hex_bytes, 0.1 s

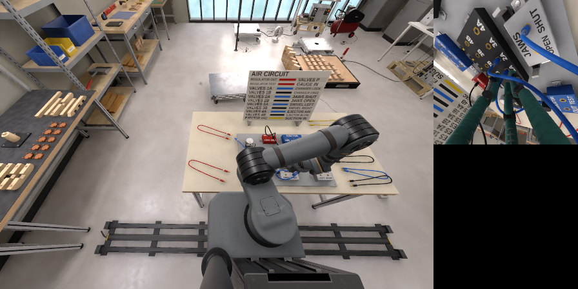R 424 825 411, -6 87 49, 11 49 -86, 24. Base. Head 0 57. Camera 911, 0 84 54, 100 0 0

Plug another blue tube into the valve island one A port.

7FB7F17C47FE844872CEF800800800800800
